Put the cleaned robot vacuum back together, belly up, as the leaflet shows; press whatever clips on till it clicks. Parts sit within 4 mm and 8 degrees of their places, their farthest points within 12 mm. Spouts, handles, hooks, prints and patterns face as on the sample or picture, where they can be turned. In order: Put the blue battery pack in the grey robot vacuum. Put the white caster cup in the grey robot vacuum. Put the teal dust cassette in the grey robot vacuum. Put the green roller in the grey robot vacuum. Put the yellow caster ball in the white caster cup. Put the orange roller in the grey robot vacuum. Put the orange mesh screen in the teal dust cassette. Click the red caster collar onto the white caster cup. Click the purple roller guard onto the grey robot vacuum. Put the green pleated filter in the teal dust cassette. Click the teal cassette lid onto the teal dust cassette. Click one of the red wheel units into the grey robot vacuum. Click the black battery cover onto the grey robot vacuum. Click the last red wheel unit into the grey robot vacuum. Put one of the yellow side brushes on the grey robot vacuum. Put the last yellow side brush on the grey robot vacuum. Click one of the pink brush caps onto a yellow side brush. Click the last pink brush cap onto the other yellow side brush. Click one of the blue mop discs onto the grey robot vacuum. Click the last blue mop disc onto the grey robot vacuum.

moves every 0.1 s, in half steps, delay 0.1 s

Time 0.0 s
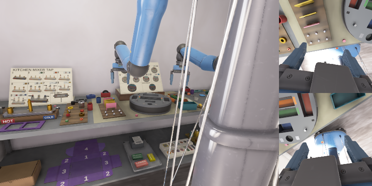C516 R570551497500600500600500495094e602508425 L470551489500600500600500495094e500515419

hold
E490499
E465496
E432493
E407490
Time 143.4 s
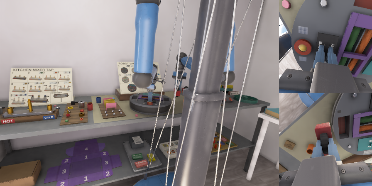C516 R575564519498600503400498509017e624528459 L523585506500600501510499600011e506530429

L500522500
L500510500
L500502500
L502494501
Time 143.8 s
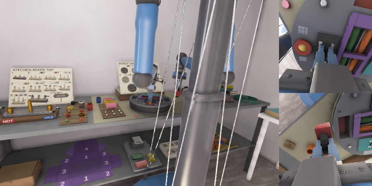C516 R575565520498600502400498509017e624529459 L523585506500600500510500600011e506530428

hold
hold
hold
hold
L502496501499500502510
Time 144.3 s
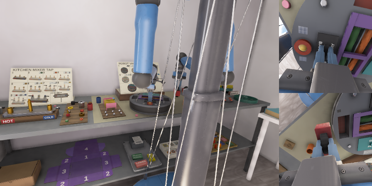C516 R575564520498600502400498509017e624529459 L523585506500600500510500600011e506530428

L502498501499500502507
hold
hold
hold
hold
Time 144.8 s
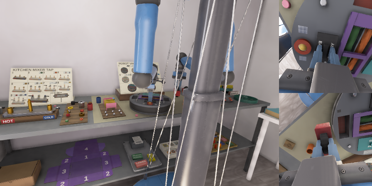C516 R575565520498600502400498509017e624528459 L523585506500600500510500600018e506530428

hold
hold
hold
hold
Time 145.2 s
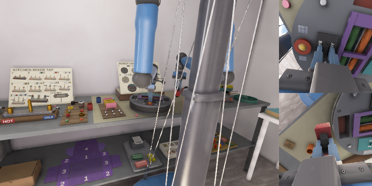C516 R575565520498600502400498509017e624528459 L523585506499600500510500600018e506530429

L499502497
hold
hold
hold
L500478500500498500510
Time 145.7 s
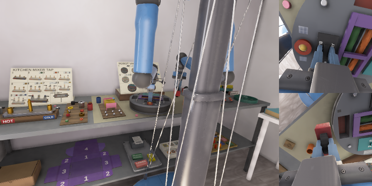C516 R575565520498600502400498509017e624528459 L523585506499600500510500600018e506530428

L499454504
L494436523500494500500
L488428547501488498500
L481434572505484498500
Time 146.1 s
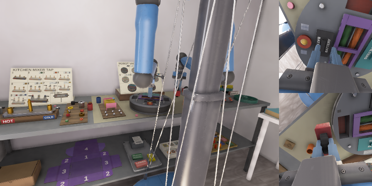C516 R575565520498600502400498509017e624528459 L522573511500600501504499600028e507531434

R495500502 L476446591509482499500
R473500505 L473450599511480500500
R446500508499500502500 L473450601513482498500
R426504512 L471452600515482499500
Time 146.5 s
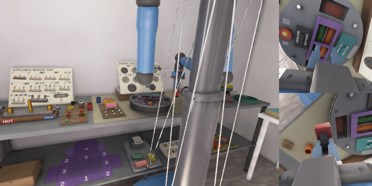C516 R569565521498600502400498509017e622530464 L516561532501600509490492599028e510530452

R422510511 L472454596513482498500
R445524506496500499500 L478458581509486499500
R473534503495502496500 L482466564506488500500
R491524501 L491482533
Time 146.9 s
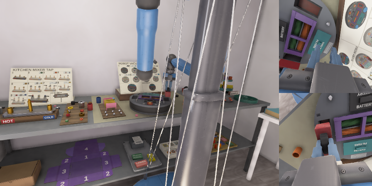C516 R557569523499600500400499510017e616531471 L511553549500599515480485597028e509528465

R501506498 L499494508
R503498497500500500500 L503498499
hold
hold
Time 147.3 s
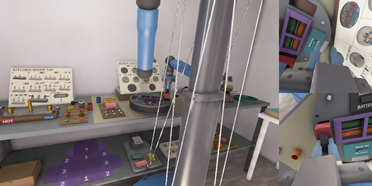C516 R557571522500600500401500510017e616531472 L511551551500599516478484596028e509527469

hold
R499498502
R499498502
R499498502
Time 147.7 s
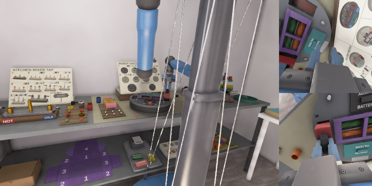C516 R557571523500600500401500510017e615531472 L511552551500599516478484596028e509527469

hold
hold
hold
R499514497500498500500
R499528497
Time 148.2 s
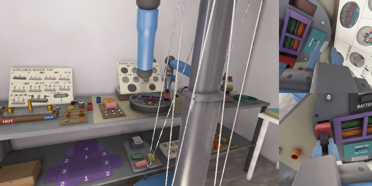C516 R557571523500600500401500510017e615531472 L511551551500599516478484596028e509527469

R501534498
R501534498
R501534498
R501534498
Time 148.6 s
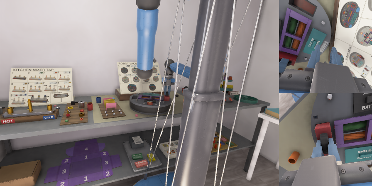C516 R556579523500600499400500509017e617531471 L511551551500599516478484596028e509527469

R500532500
R500528500
R500516500
hold
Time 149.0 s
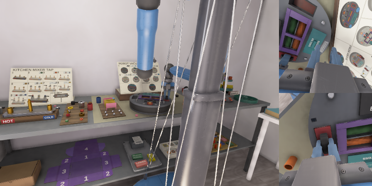C516 R557586523500600500400500509017e617531471 L511551551500599516478484596028e509527469

R500502500
hold
R500504500
R500512500
R500520500
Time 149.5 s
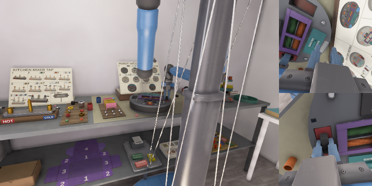C516 R556586523500600500400500509017e617531471 L511551551500599516478484596028e509527469

R500528500
R500534500
R500534500
R500532500 L496502505
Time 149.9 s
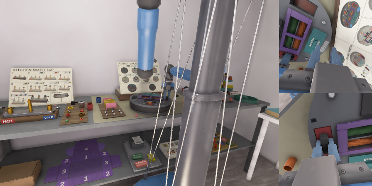C516 R557586523500600500400500509017e617531471 L511551551500599516478484596028e509526469

R500522500
R500512500
R500502500
R500496500
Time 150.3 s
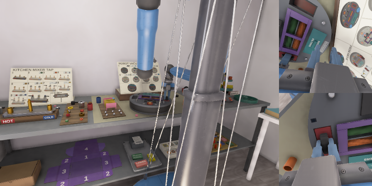C516 R557586523500600500400500509017e617531471 L511552551500599516478484596028e509527469

R498494499
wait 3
R498496499500498500510
R498500499500498500507
hold
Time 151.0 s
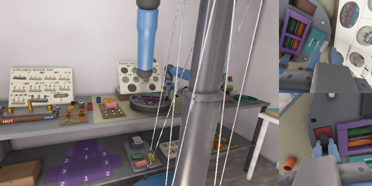C516 R557586523499600500400499509017e617531470 L511551551500599516478484596028e509527469

hold
hold
hold
hold
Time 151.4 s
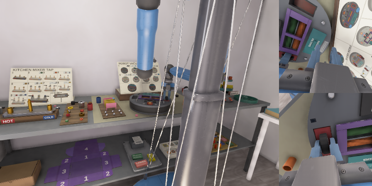C516 R556586523500600500400500509024e617531471 L511551551500599516478484596028e509527469

hold
hold
hold
R503500499
hold
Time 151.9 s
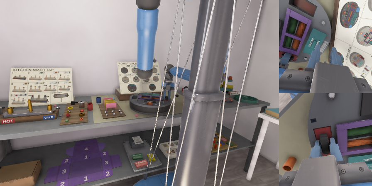C516 R556586522500600500400500509024e617531471 L511551551500599516478484596028e509527469

R501500498
hold
hold
R500480500
R500460500
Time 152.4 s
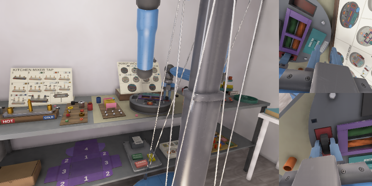C516 R557586522500600500400500509024e617531470 L511551551500599516478484596028e509527469

R500452500
R500454500500502500511
R499458502501514504500
R498464506502528507500
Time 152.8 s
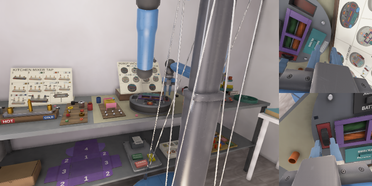C516 R557576522499600500401499510024e617531471 L511551551500599516478484596028e509527469

R499470510501534509500
R497472514500536511500
R498474518500536511500
R498478525499536508500
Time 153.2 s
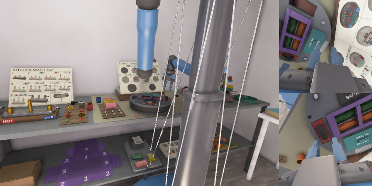C516 R556569525492600502407492536035e617531470 L511551551500599516478484596028e509527469

R499480527497536508500
R501482528497536508500
R501482528498536506500
R498482529498536506500
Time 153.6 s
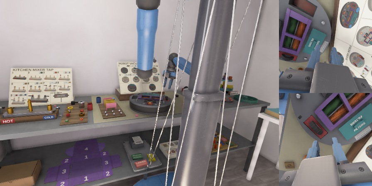C516 R556564532486599504423487563035e614531472 L511551551500599516478484596028e509527469

R498482529497536508500
R499482527497536508500
R499482527498538506500
R501482528498536506500
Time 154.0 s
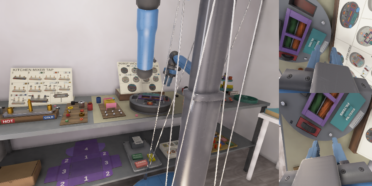C516 R556561537483598506441485580035e612531474 L511551551500599516478484596028e509527469

R501482528498536506500
R501482528496536505500
R501482528496536505500
R501482528498536506500
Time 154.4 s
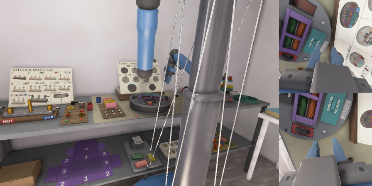C516 R556557543481598508466485593035e609531478 L511551551500599516478484596028e509527469

R500480530498538506500
R500482530495538507500
R501482528495536507500
R501482528496536505500
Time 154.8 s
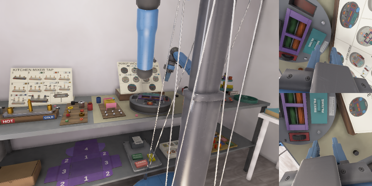C516 R556553550479597512495487599035e607531482 L511551551500599516478484596028e509527469

R499482527496536505500
R501482528496536505500
R501482528498536506500
R501482528499536504500
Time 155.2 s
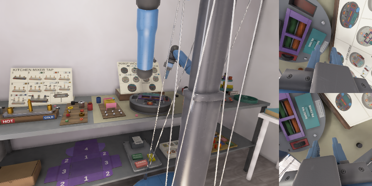C516 R556549556479597515523490597035e604530486 L511551551500599516478484596028e509527469

R501482528499538504500
R502480530498538506500
R502482530500536506500
R500482530500536506500
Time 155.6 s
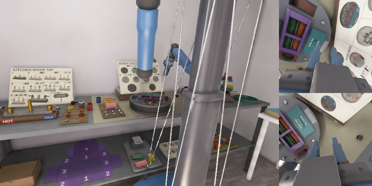C516 R556545563480596519550493587035e602530491 L511551551500599516478484596028e509527469

R501482528500536506500
R502482524501532504500
R501490515501520503500
hold
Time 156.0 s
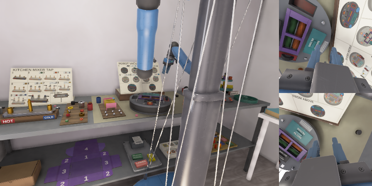C516 R556541568482595525570495571035e600529495 L511551551500599516478484596028e509527469

R500500500500500500500
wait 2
B500497500
B501491500
B502484500
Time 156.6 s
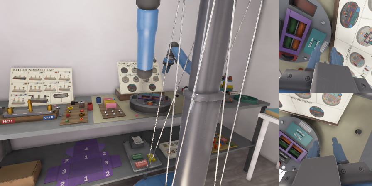C516 R557541569482595525570495571035e600529495 L511551551500599516478484596028e510527469

R506500502 B503477500
B504471500
B505465500
B506460500
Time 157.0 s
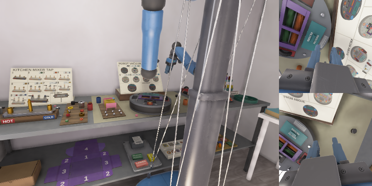C516 R565541573482595525570495571035e608529500 L519551555500599516478484596028e518527473

B506455500
B506450500
B507446500
B508443500
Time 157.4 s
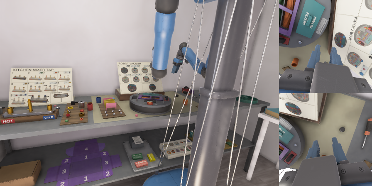C516 R585541583482595525570495571035e632529511 L539552566500599516478484596028e541527485

B508440500
B508437500
B508435501
B509434501
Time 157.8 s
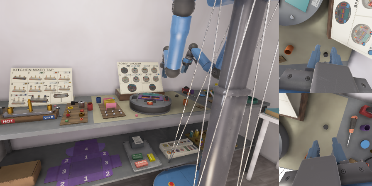C516 R606541594482595524570495571035e650529521 L561551577500599516478484596028e559527495

B509433500
B509434500
B508434500
B508436500
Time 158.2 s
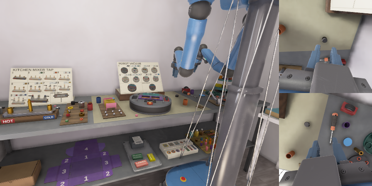C516 R633541607482595524570495571035e676529534 L587551590500599516478484596028e585527508

B508438500
B508441500
B507444500
B507448500
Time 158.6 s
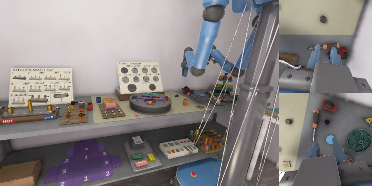C516 R658541620481595524570495571035e701529547 L612551603500599516478484596028e610527521

B506452500
B506457500
B505462500
B504468500
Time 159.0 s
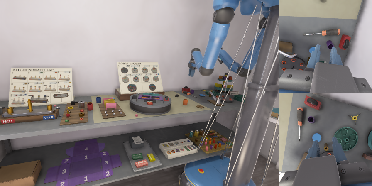C516 R677541630481595524570496571035e720529557 L631551613500599516478484596028e630527530

B503474500
B503480500
B502486500
B501493500
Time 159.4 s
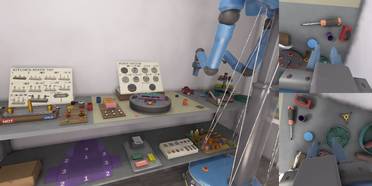C516 R688541636481595524570496571035e731529562 L642551618500599516478484596028e640527536

hold
hold
hold
R500508500e500508500 L500508500e500508500
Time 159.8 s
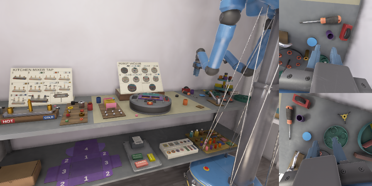C516 R689541636482595524570495571035e733529563 L643551619500599516478484596028e642527537

R502524501e500524500 L502524501e500524500
R504538501e500538500 L504538501e500538500
R502548501e501544496 L502548501e501544498
R500552500e504544495 L500552500e499544496
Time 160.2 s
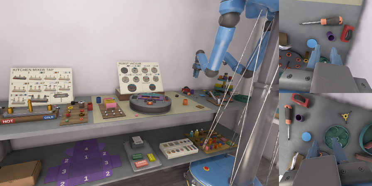C516 R689546636482595524570495571035e733533563 L643557619500599516478484596028e642531537

R499546497e501542496 L498546499e501542498
R499540497e500540500 L498538499e500540500
R500538500e499540502 L500536500e500540500
R500540500e500540500 L501540498e500540500
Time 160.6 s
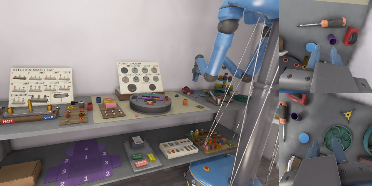C516 R689557636482595524570495571035e733543562 L643567619500599516478484596028e642541536

R500536500e499540502 L500538500e500540500
R500528500e496540505 L500528500e501540504
R500512500e497524508 L500512500e500524506
hold
